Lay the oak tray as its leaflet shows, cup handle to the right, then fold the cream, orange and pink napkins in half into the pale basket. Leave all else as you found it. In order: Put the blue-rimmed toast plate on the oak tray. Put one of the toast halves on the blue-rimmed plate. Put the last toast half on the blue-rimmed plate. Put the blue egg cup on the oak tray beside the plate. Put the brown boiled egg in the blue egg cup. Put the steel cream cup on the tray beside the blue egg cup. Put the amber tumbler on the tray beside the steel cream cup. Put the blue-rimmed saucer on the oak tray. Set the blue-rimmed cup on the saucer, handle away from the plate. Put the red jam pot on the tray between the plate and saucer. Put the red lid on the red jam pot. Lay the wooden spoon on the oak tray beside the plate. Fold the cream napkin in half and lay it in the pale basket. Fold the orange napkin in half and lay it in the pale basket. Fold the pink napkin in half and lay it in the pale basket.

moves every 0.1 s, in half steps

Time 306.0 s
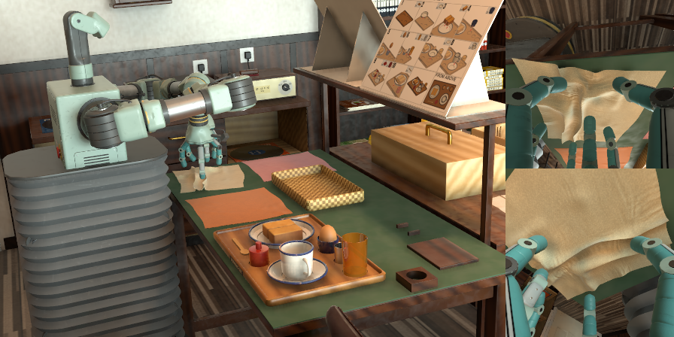C518 R449664784496599514417504444110t500435647i554531647m447531647e482592715 L450664811504599484573508568065t500541647i535480646m465479646e399615870

R503498483501526504500t500507500i490494500m510494500 L499498490
R504498482503526506500t500508500i490494500m510494500 L499498490
R503498480503526506500t500508500i490494500m511494500 L499498490497500500500
R503496480503526506500t500508500i491495500m509495500 L499498490
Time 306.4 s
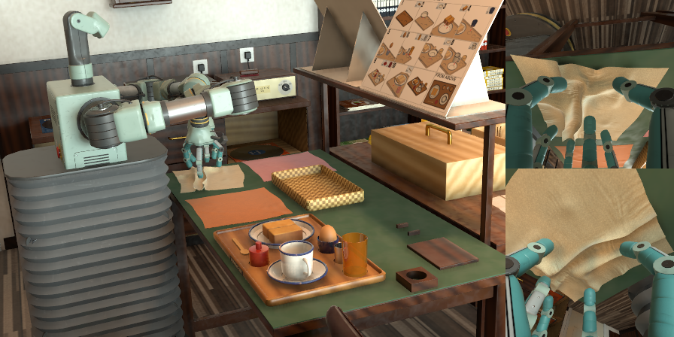C518 R449664782495599515410502457086t500443647i542524647m458524647e484594711 L450664810504598483573509568065t500541647i535480646m465479646e399616870

R503496480503526506500t500509500i496498500m504498500 L499498490496500499500
R503498480503526506500t500509500i496498500m503498500 L497496489
R504498479503526506500t500511500 L499496487496500499500
R504498479501526504500t500507499i488493498m512493498
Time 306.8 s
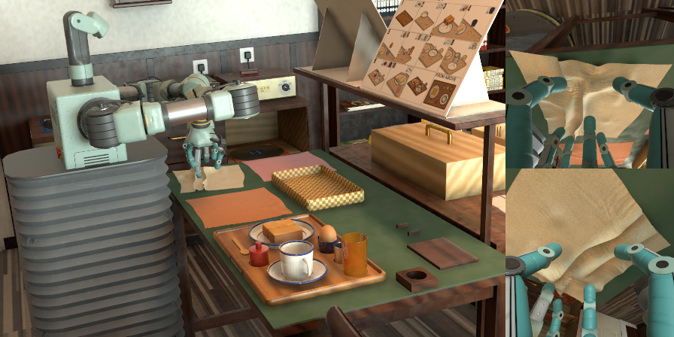C518 R450664779495598518404500471071t500454647i537521647m464521647e485596707 L450664809505598481573510568065t500541647i535480646m465479646e399617870

R504498479501526504500t500502500i499499500m501500500 L500498489497500500500
R503498480503526506500t500507498i492495498m508496498 L499498490497500500500
R504498482503526506500t500501500i505503501m495503501 L499498490
R503496480503526506500 L499498490499500499500
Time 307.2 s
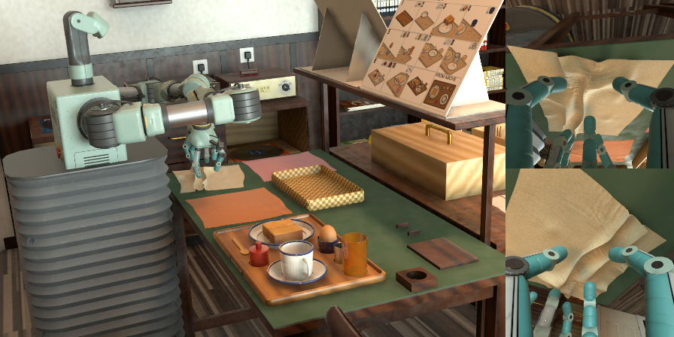C518 R451664776495598519401497485057t500461646i530517646m470518646e486598703 L450664807505598479573511567065t500541647i535480646m465479646e400618870

R503498480501526507500i505503501 L499498490499500499500
R503498480501526507500 L499498490
R503498480503526506500 L499498493497500500500
R503496480501526504500 L499496493
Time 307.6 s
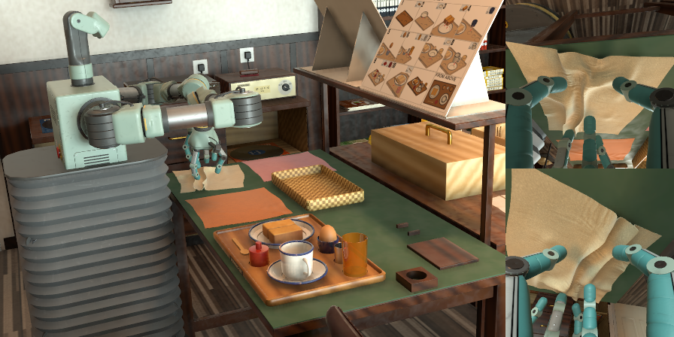C518 R452664774494598521400494498065t500459646i535520647m465520647e487600698 L450664806505597478573511567065t500541647i535480646m465479646e400618870

R503496480501526504500 L499496493497500500500
R503498480503526506500 L499496493
R503498480503526506500 L499498493499500499500
R504498482503524506500 L499498493499500499500
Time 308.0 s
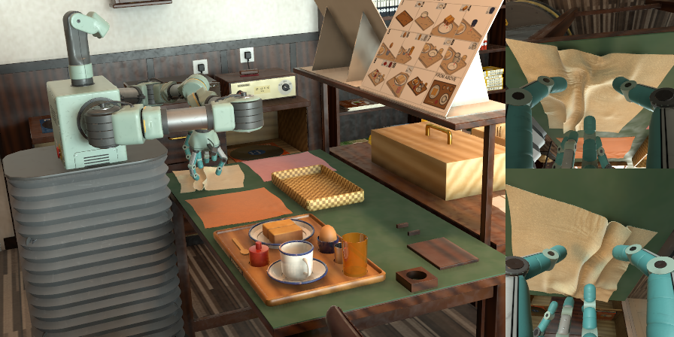C518 R452664771494597523401491514066t500459646i535520647m465520647e487602694 L450664805505597477573512567065t500541647i535480646m465479646e400619869

R503498483501522504500 L499498493
R501498484501520504500 L497498494499500499500
R501498487501516504500 L497498494
R501498487500514503500 L499498496
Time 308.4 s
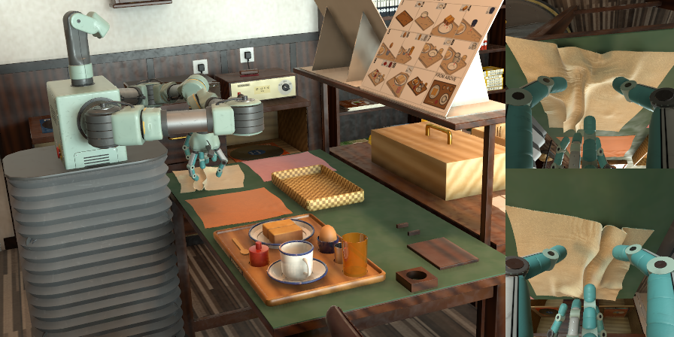C518 R453664768495597525404488525066t500459646i535520647m465520647e487604691 L450664805506597476573512567065t500541647i535480646m465479646e400619869

R501498490501510501500
R499498493501508501500
hold
hold
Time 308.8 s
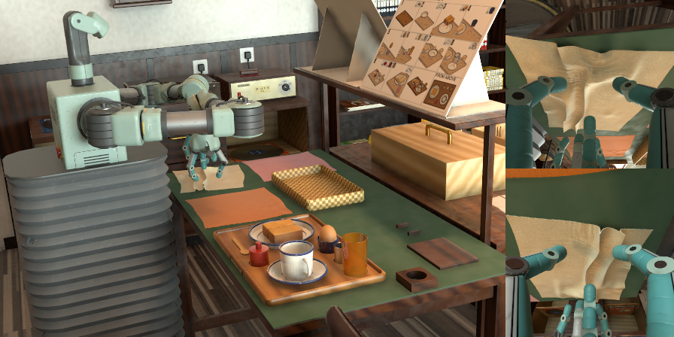C518 R453664767495597525405487530066t500459646i535520647m465520647e487605690 L450664804506597476573512567065t500541647i535480646m465479646e400619869

R499496499500500500500
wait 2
R500500500500502500500 L499500499
R501504501500506500500 L500502500
R503508503500510500500 L499506501499502501500
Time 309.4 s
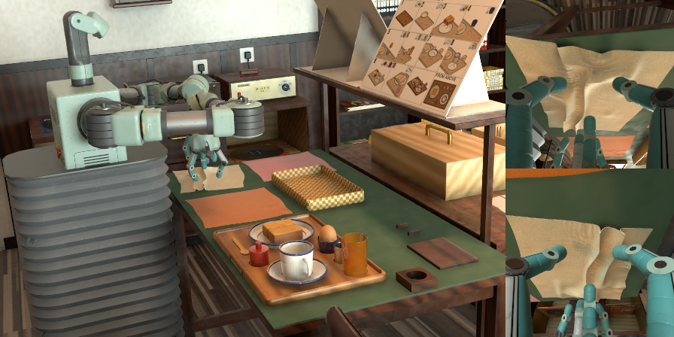C518 R454664767495597525406487531066t500459646i535520647m465520647e487605690 L450664805506597476573512567065t500541647i535480646m465479646e400619869

R501510504500514500500 L499508504
R503510506500516500500 L500512506
R503512506500516500500 L500514506500502500500
R503514506500514500500 L500514506
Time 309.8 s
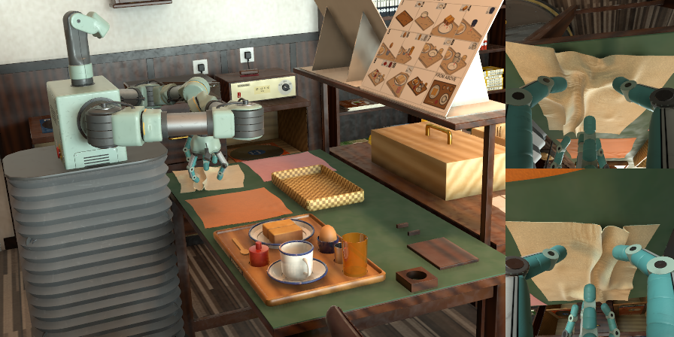C518 R454666769497597526409487539066t500459646i535520647m465520647e487607691 L450666806505597475574513566065t500541647i535480646m465479646e399620870

R501516504501510499500 L499516504
R500518503e500506503 L499516501
R500518500e500508500 L499516499
R499516499500502500500 L499516499
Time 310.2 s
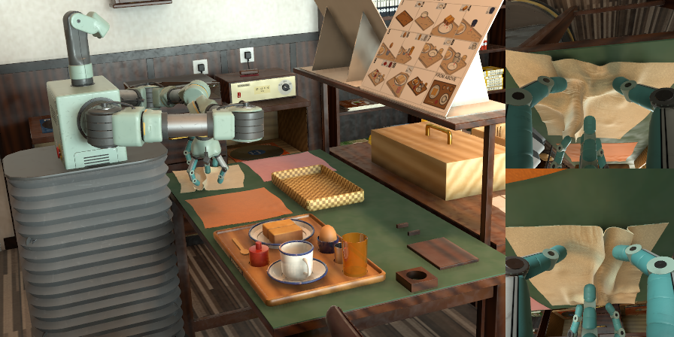C518 R455669769498597526410487542066t500459646i535520647m465520647e487608692 L450669806505597475574513566065t500541647i535480646m465479646e398622870

R500514497 L499514499
R499512499 L500512497
R499510499 L500510497
R499508499 L499508499
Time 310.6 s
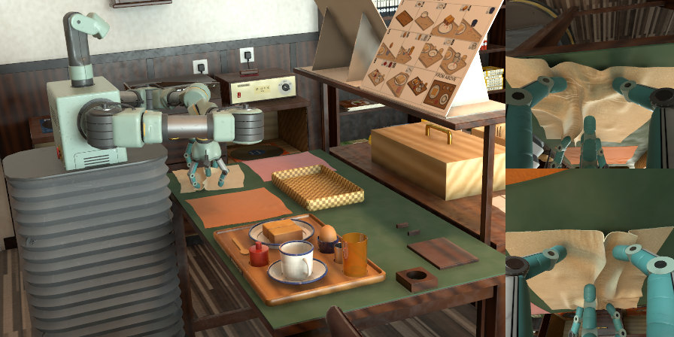C518 R455671769498597526411487543065t500459646i535520646m465520647e487610692 L450671806505597475574513566065t500540646i535480646m465479646e398623870

R499508499 L497510497
hold
Lt500501501i501500501
Ri501501501 Lt500502501
Rt500500501
hold
Li501500502
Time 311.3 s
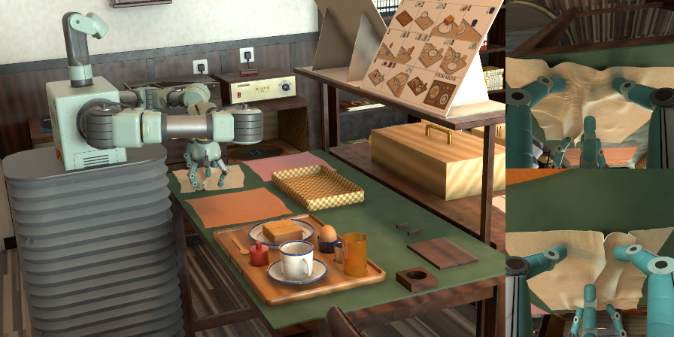C518 R455671769499597526411487543065t500460646i535521646m465520647e487610692 L450671806506597476574512566065t500540646i535479646m465479646e398623870

Rt500505501i497498501m505497500 Lt500496500i497503501m504502500
R499506496t500505500 L499508499
Ri496497500 L497510500t500495500i496503500
R497508494t500506500m505497500 L497508500t500495500m504503500
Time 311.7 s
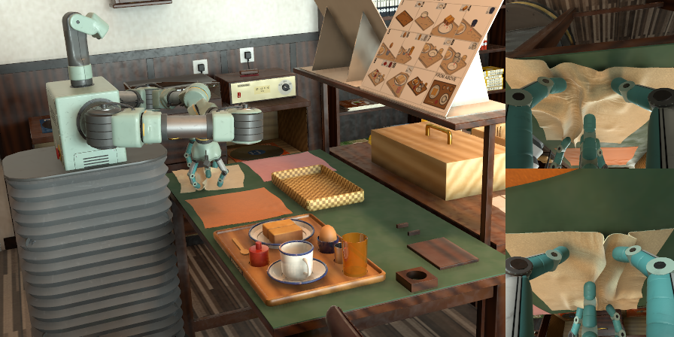C518 R455671769499597525411488543060t500462647i534521647m469518647e487609692 L450671807505597476574512566062t500539647i535479646m468481646e398623870

Rt500506500i496496500m505497500 L496508501t500495500m504503500
R497506494 L496510501t500495500i501502500m504502500
R497508494t500506500i497496500m505497500 Lt500495500m504502500
R496508493t500506500i496497500m505497500 L493510501t500495500m504502500
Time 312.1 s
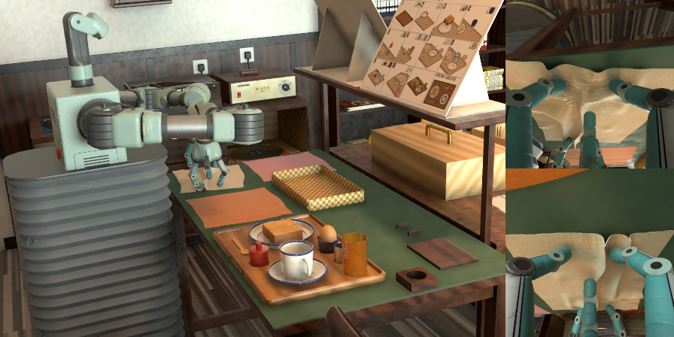C518 R455671769500597526411488543050t500466647i530519647m475515647e487609691 L451671807506597476574512566055t500536647i533478646m472484646e397623870

Rt500506499i496496500m505497500 L493510501499500501500t500495500m504502500
R493508493t500507499m505497500 L492510503t500495500m504502500
R493508493i496497500m505497500 L492510503t500494500m504502500
Rt500505500i497497500m505497500 L492510503t500499500m504502500
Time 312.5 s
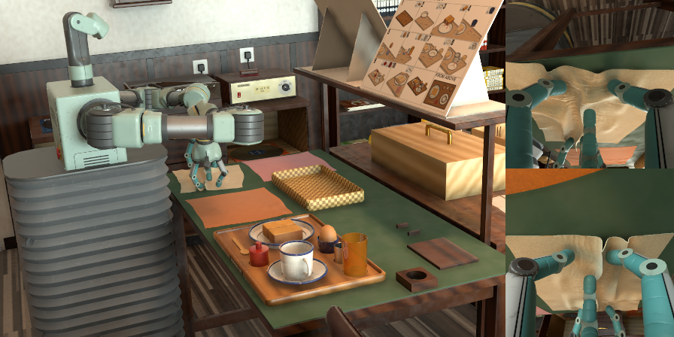C518 R455672768499597526411488543039t500470647i525517646m480511647e487610690 L451671808507597476575511566050t500533647i532477646m477486646e397623870

R496508493t500505500i497496500m505497500 L493510504m504502500
Rt500505500i497496500m505497500 L492510506m504503500
R493508493t500505500i497497500m505497500 Lm504503500
R493508493t500505500i497497500m505497500 L492510506m504503500
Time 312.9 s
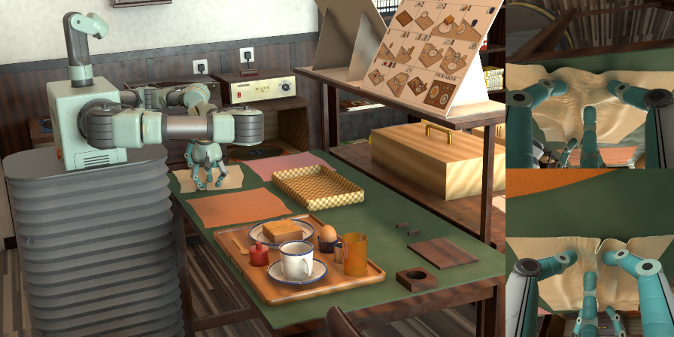C518 R456672767500596526410488543029t500474647i522513646m486508647e487610690 L451672808507597476575511566046t500533646i531477646m481489647e396623870

R493508493t500505500i496497500m505497500 L492512506m504502500
R493508493t500505500m505497500 L493512507m504502500
R491508492t500505499i496498500m505497499 L492512509m504502500
Rt500506499i496498500m505497499 Lm504502500
